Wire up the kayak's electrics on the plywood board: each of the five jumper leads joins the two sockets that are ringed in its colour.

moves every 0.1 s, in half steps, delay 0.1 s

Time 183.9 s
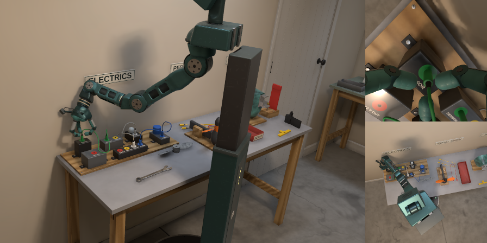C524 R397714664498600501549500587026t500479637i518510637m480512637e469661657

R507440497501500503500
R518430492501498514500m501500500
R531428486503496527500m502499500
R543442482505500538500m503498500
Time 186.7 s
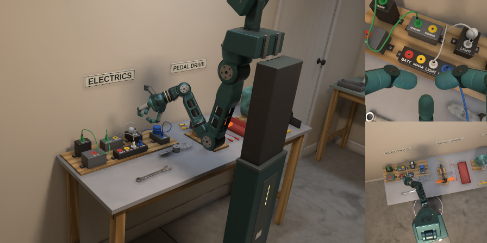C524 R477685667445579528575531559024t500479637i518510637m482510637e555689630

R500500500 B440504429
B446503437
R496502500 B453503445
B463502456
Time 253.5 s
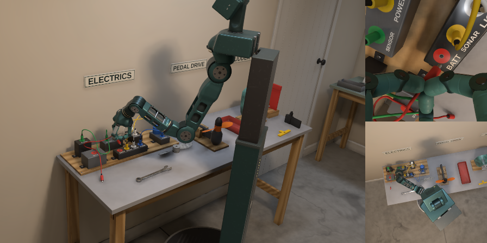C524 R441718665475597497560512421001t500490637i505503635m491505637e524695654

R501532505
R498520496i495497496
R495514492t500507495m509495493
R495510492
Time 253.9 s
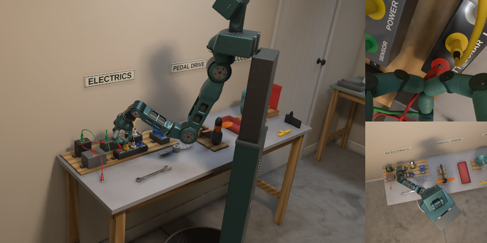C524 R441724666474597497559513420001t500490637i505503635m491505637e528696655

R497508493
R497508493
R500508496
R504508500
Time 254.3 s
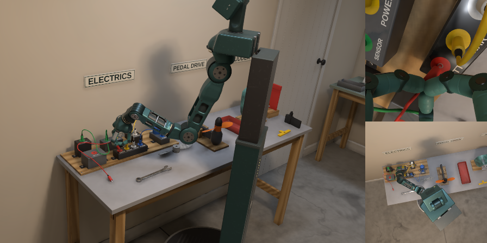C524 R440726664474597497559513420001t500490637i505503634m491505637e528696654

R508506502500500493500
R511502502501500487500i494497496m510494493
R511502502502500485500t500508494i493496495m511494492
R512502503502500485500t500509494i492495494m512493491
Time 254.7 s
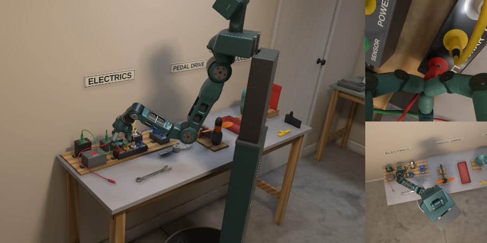C524 R441726664478597497560511421001t500490637i505503634m491505637e526695654

R512502503502500485500
R512502503501500482500
R512502503501500482500
R511502504502500485500
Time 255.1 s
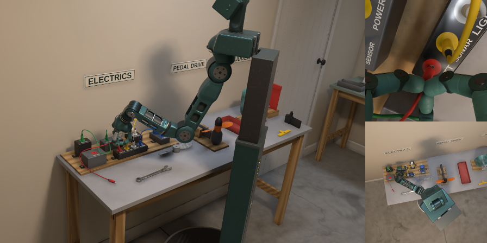C524 R443725665488599499561506421001t500489637i505503635m491505637e522694654

R511504504502500485500
R512504503502500485500
R508502502502500489500
hold
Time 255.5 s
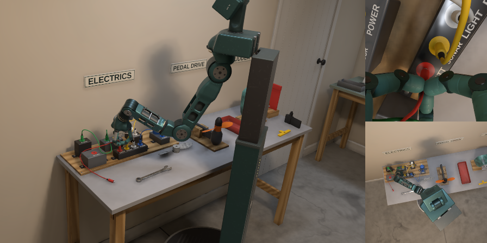C524 R445725665498600500561502421001t500489637i505503635m490506637e519692654

hold
hold
hold
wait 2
R501506503t500511492i490494491m514492488
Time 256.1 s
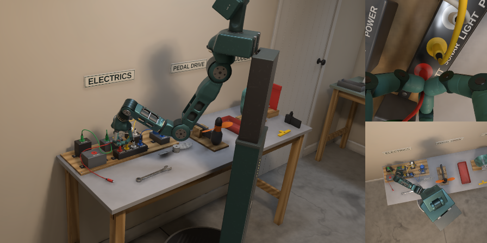C524 R446725665499600500561501421001t500489637i505503635m490506638e518692654

R501508503t500512491i489494490m515491487
R502512504m516491487
R502516504
R503520502
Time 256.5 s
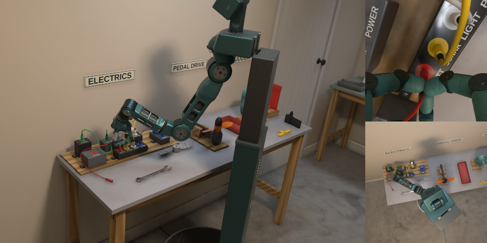C524 R445726666499600500561501421001t500489637i505503635m490506637e518692654

R503522502
R503522502
R503526502
hold
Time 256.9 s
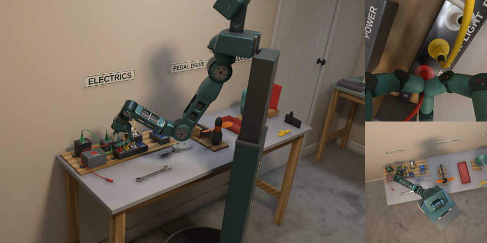C524 R445727666498600500561502421002t500489637i505503635m490506637e519692654

R503526502
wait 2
R502514501499500497500t500510493i491495493m514492490
R500502500500500500500t500502497i499500498m506497495
R500500500t500494499i509505501m496502498
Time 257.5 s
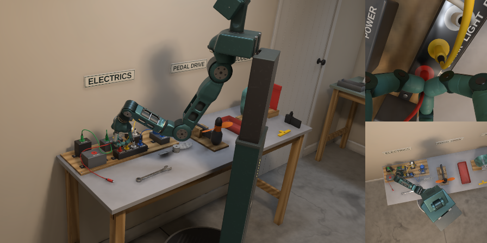C524 R445727665497600500561502421002t500489637i505503634m490506637e519693654

Rt500490500i513507502m492505499
Rt500490501i513507503m491505501
R502496501t500495501i507504502
R500484500t500499500m498501501
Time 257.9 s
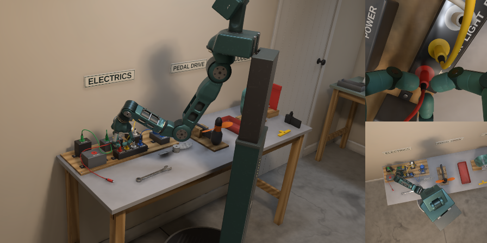C524 R445727665498600500561502421023t500479637i517510636m483510636e519693654

R500468500
R500450500
R502434504
R505418512501502503500
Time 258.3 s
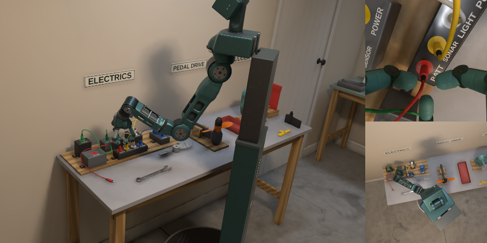C524 R445720666497600500561502421025t500479636i518510637m482510637e517692654

R511410521500504507500
R519412535500512519500
R526424546502522529500
R533438559502530532500
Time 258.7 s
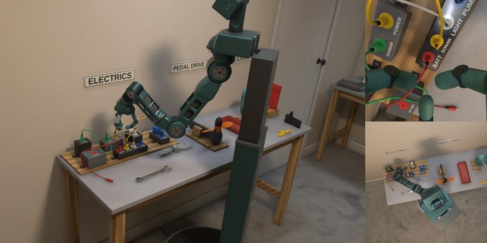C524 R448700671487599501555509417025t500479636i518510637m482510637e514690656

R536450568503532530500
R539460575503534527500
R539468579503536523500
R541474580504538521500
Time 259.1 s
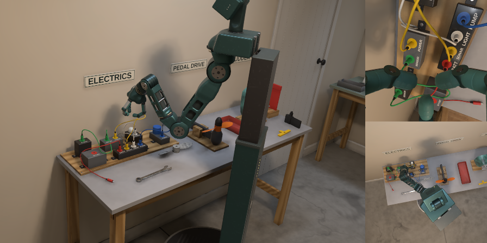C524 R455690684468595508534519408025t500479636i518510637m482510637e518692659

R542476583503540518500
R542480583504538514500
R540482582505536512500
R534484572504530509500
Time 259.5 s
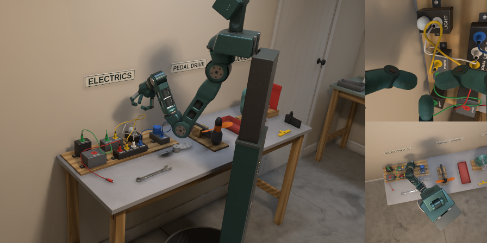C524 R463684702459589520504523403024t500479636i518510637m482510637e521693664

R527488556503522507500
R515494530503514502500
R504498509
hold
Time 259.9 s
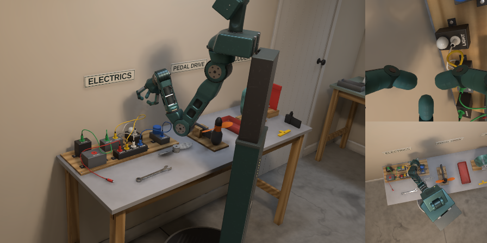C524 R469682715459587529485525404024t500479636i518510637m482510637e522693668

hold
hold
hold
B498500503
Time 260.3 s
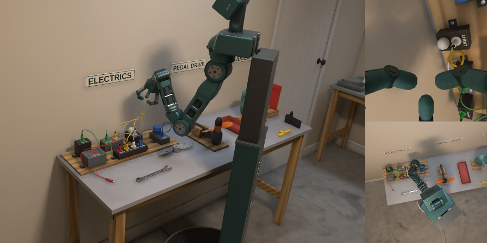C524 R469682715459587529485525404024t500479636i518510637m482510637e522693668

B492500512
B483500525
R505498496 B474499538
B466499550
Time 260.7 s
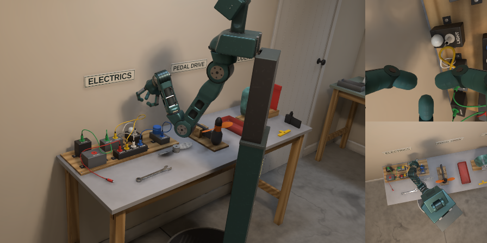C524 R470682706458587526492525404024t500479636i518510637m482510637e527693663

B460498559
R504498498 B455497566
R500500500500498500500 B451497572
R500500500 B449496574
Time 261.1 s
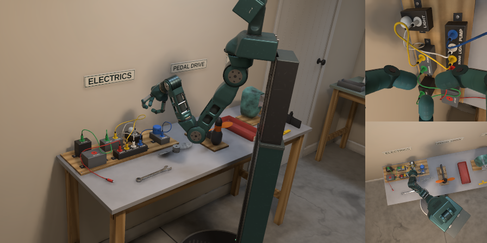C524 R478682683454587519508525404024t500479636i518510637m482510637e538693652

B447496577
B448496575
B451497570
B455497565
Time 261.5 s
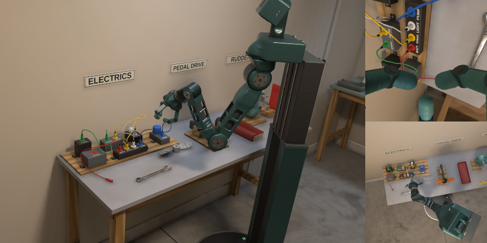C524 R495682655450587508530526408024t500479636i518510637m482510637e560693639

B460497558
B467498548
B475499535
R496502502 B483499523
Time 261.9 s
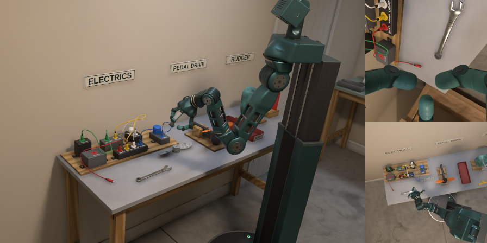C524 R511682638450586499545526414024t500479636i518510637m482510637e579693632

B492499512
R495502501 B499499508
B505499516
B509500530
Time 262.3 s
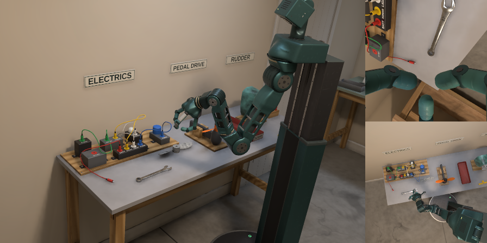C524 R513682634450587497549525416024t500479636i518510637m482510637e584693631

B512500545
R500500496 B514500555
B517500564
B520501572
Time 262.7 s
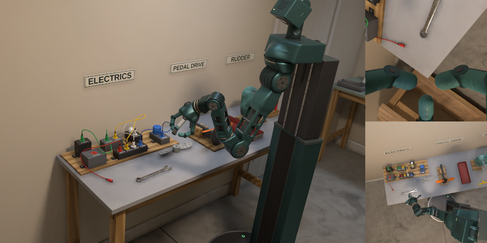C524 R511682617451587491559525423024t500479636i518510637m482510637e582693624

B521501578
B521501580
B521501579
B521501577
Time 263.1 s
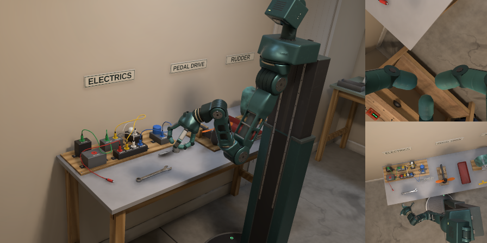C524 R512682587454587481574525438024t500479636i518510637m482510637e580693610

B520501572
B517501564
R500500500 B514501554
B511501541
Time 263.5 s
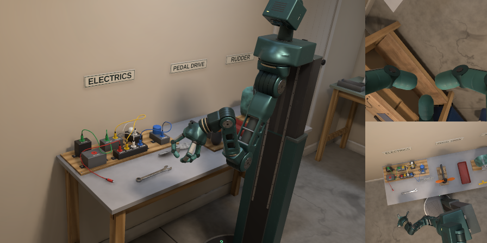C524 R520682558459587471586525455024t500479636i518510637m482510637e582693593

R501498503 B508500527
B504500512
R498500503 B505500498
B513500487
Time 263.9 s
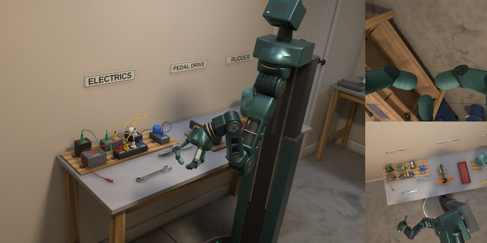C524 R522682552460587469588526459024t500479636i518510637m482510637e582693589

R499500502 B524500477
R496504495500502500500 B535499470
R492506493 B544499463
B552498457
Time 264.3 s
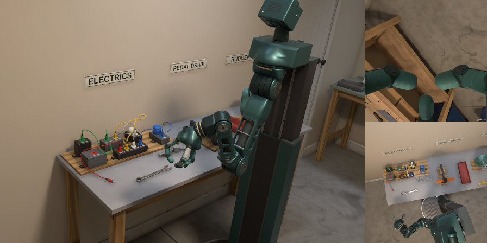C524 R510682551458586472584526452024t500479636i518510637m482510637e574693585

B559498451
B564497446
R497500501 B566497443
B566497442
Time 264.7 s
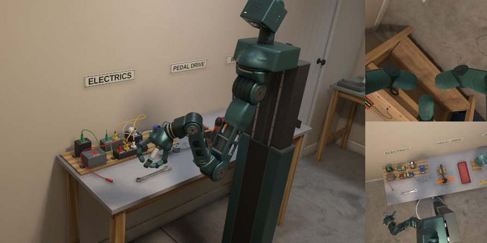C524 R477682549454586480574526438024t500479636i518510637m482510637e545693570

B566497443
B563497445
B559497448
B552498455
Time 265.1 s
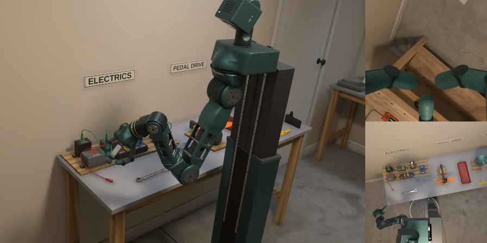C524 R450682551451586487564526428024t500479636i518510637m482510637e524693563

B545498462
B536499469
B526499478
B515499488
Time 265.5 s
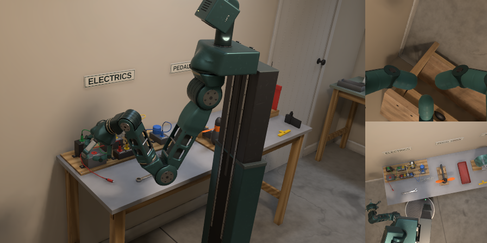C524 R430682556451587493556525421024t500479636i518510637m482510637e503693560

R505496499
R507496500
hold
R502500501
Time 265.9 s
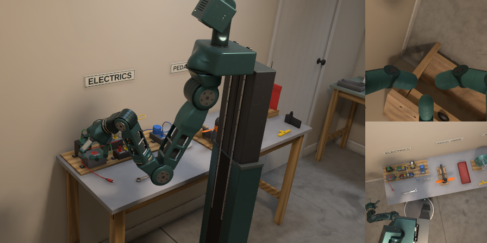C524 R429682556450586493555526421024t500479636i518510637m482510637e499693559

hold
hold
hold
hold
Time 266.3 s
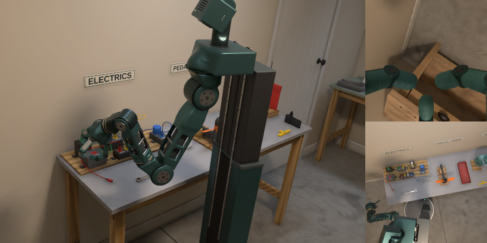C524 R428682556450586493555526421024t500479636i518510637m482510637e499693559

R496472502497502505500 B500500500
R487448506497504510500
R464440525497508510500
R442450547496514507500
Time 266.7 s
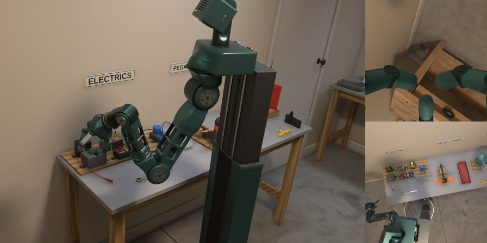C524 R426675557446584493552527419024t500479636i518510637m482510637e495691558

R438478570498522496500
R447510585501524487500
R462534591501524479500
R474546591499524474500
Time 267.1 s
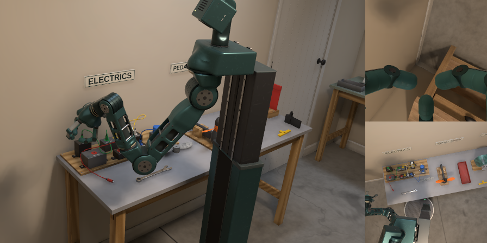C524 R414672573450587500541523412024t500479636i518510637m482510637e483684562

R486552590498524471500
R496558589497522470500
R505564582494522466500
R514566578494522464500
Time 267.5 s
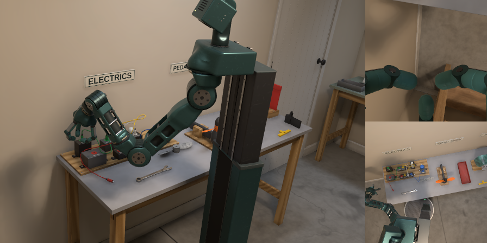C524 R412685593471596505529513405024t500479636i518510637m482510637e478682571

R520566572493520461500
R525566564491518457500
R528566554488516449500
R531564546486514445500
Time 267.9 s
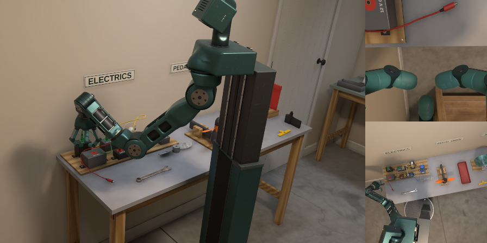C524 R418699607503600500517499401024t500479636i518510637m482510637e475678580

R534566537483514446500
R538570530478514450500
R546578520479512462500
R553584513483508474500
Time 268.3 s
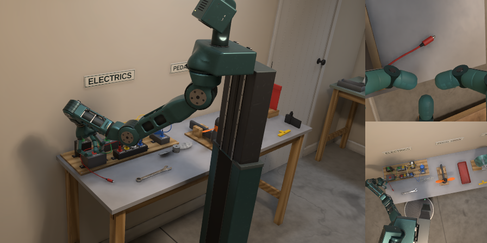C524 R426714615540590484503481402024t500479636i518510637m482510637e467669588

R547580502489504484500
R533566496492500493500
R520550493
R510534494
